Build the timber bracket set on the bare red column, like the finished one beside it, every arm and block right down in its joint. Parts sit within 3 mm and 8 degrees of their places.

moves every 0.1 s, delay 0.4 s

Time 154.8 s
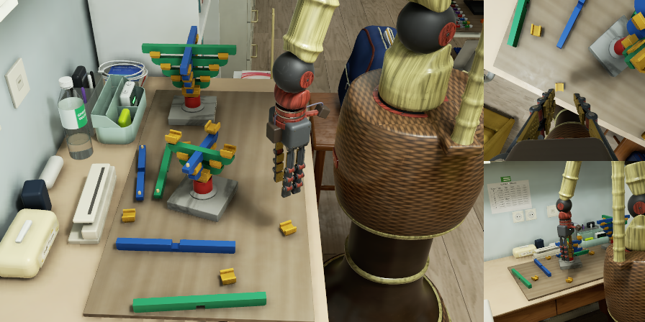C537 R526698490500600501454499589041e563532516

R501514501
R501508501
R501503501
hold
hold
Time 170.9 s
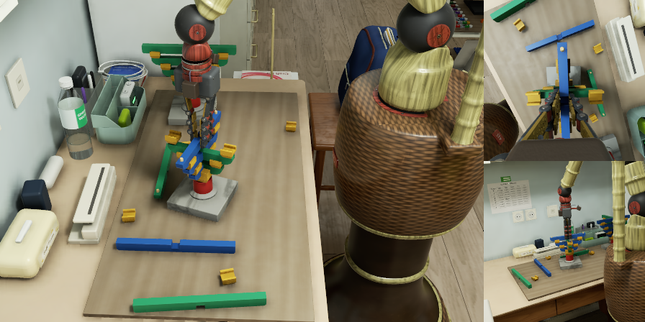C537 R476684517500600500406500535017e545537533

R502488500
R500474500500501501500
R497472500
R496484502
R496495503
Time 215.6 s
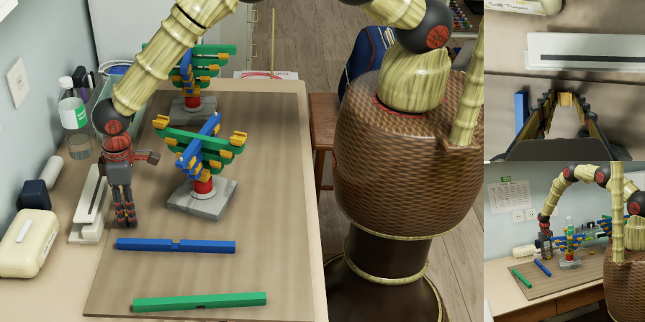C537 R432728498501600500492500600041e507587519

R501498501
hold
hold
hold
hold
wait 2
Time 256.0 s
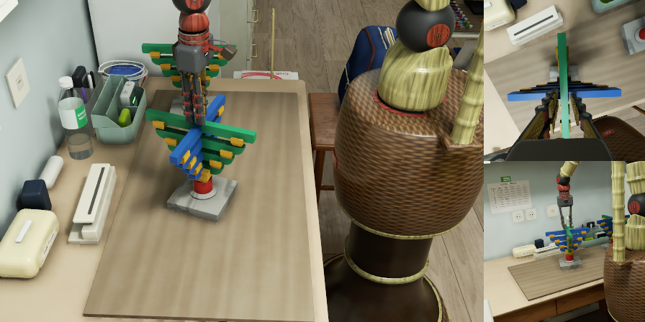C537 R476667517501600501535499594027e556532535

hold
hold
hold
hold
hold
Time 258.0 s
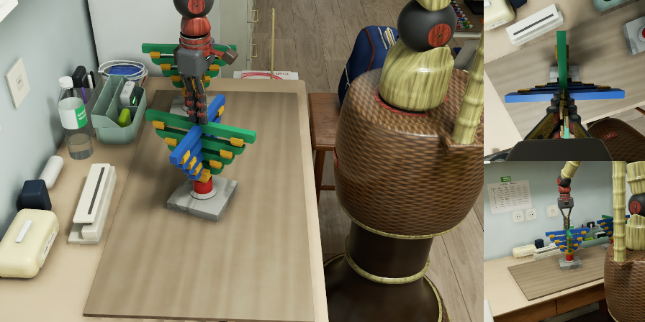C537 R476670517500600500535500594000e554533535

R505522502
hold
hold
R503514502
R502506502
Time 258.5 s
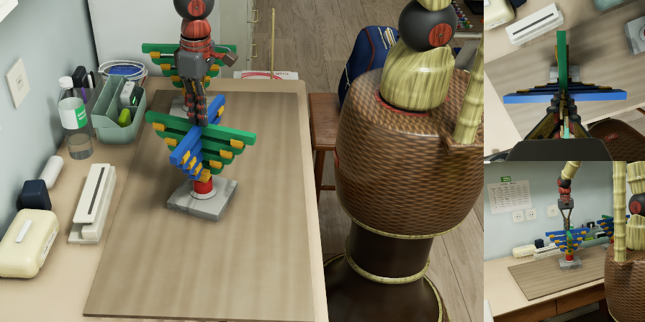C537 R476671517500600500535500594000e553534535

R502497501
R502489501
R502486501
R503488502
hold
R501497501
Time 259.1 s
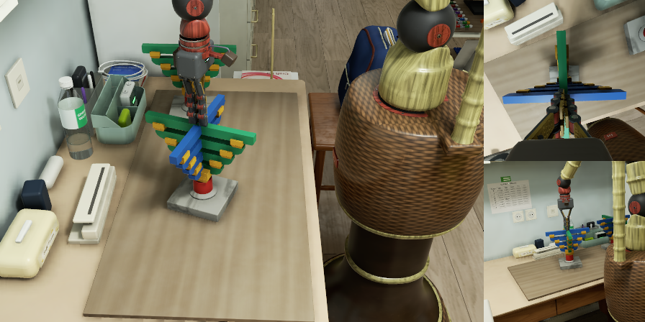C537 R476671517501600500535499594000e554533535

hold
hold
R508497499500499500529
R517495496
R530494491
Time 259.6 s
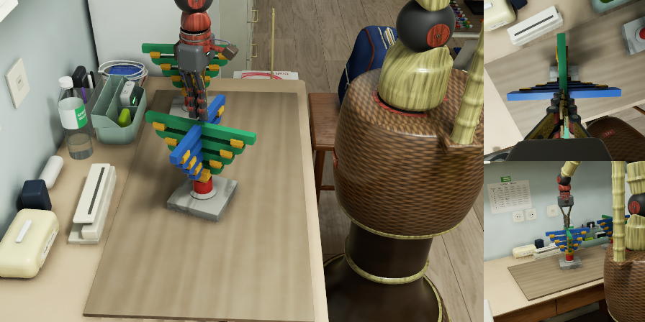C537 R477667518500600500535500594000e556532535

R539495487
R543497485
R541500486500500499500
R532504489
R522507493
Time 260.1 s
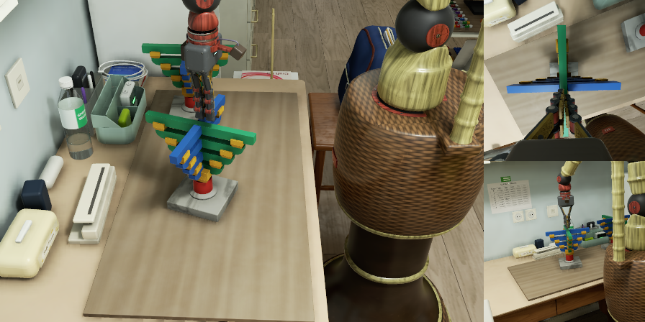C537 R483666515500600500534499594003e562529535

R513510497
R507511499
R503510500
R502508501
R501505501
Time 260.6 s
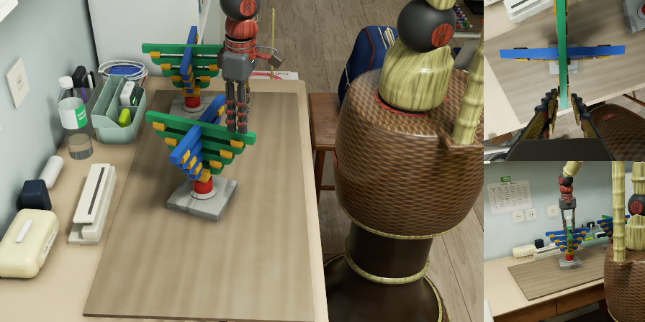C537 R501667508500600501535499594029e572526534

R501503501
hold
hold
hold
R501499501500500500488
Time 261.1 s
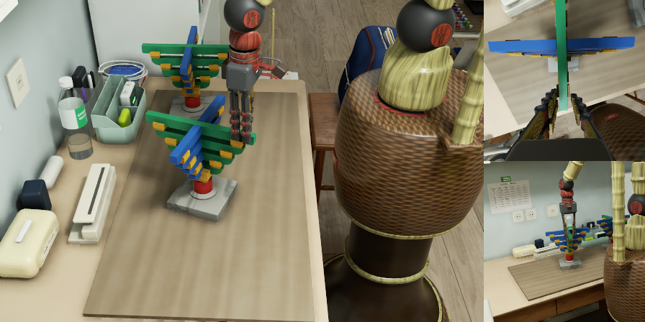C537 R503673508501600501534499594029e570528533

hold
hold
R501498501499500501500
hold
hold
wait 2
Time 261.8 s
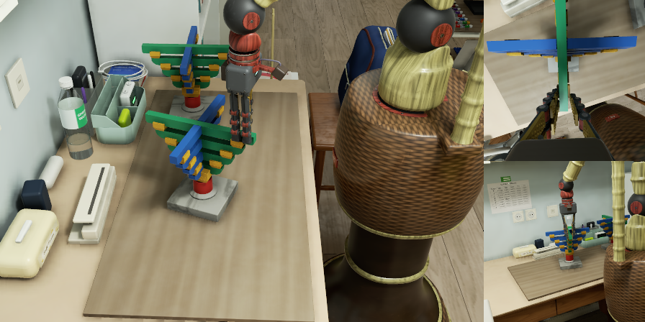C537 R502673508501600501534499594020e570528533

R501499501500500500540
R502499501500500500540
R502498501500500500540
R501498501500500500540
R501498501500500500540
R501499501500500500540
R501499501500500500535
hold
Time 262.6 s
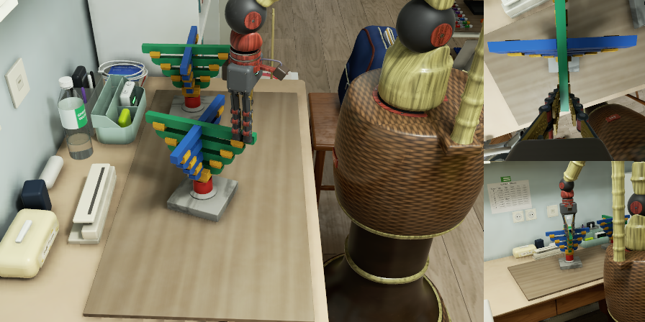C537 R503673508500600500535500594018e570528533

R501498501
hold
hold
hold
R501498501
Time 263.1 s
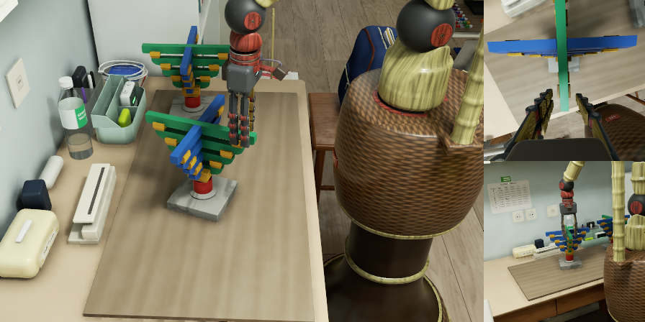C537 R503673508501600500535499594055e570528533

R501497501
R501492501
R501484502
R502474502
R504464502
R510458504
R517456506
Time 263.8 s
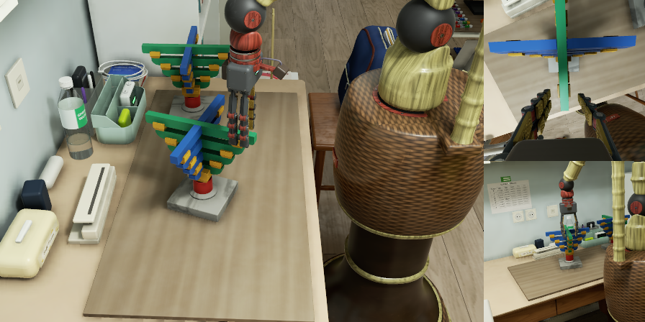C537 R503672508501600500535499594060e571527533

R521460508
R522469508
R519479507
R513488505
R507493503
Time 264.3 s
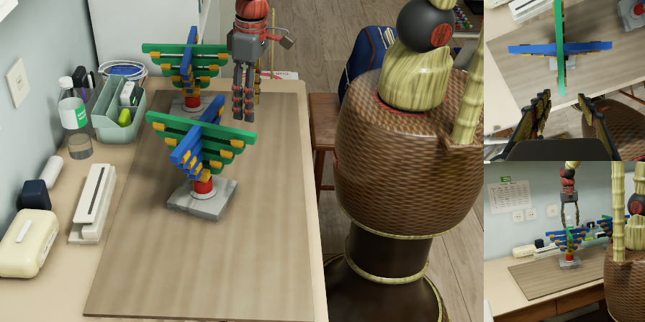C537 R506654509500600500535500594060e585521538

hold
hold
hold
hold
hold
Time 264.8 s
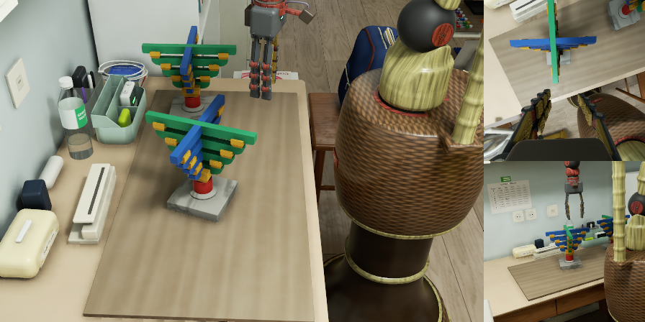C537 R514644512500600500535500594060e597519543

hold
hold
hold
hold
hold
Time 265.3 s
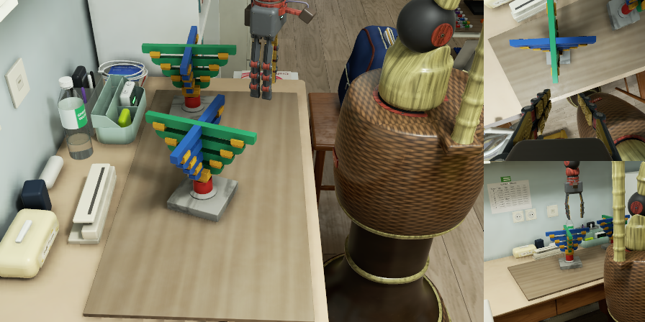C537 R514644512501600500535500594060e597519543

hold
hold
hold
hold
hold
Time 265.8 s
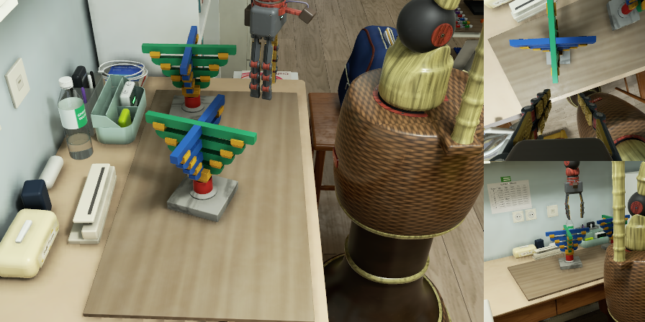C537 R514644512501600500535500594060e597519543

done
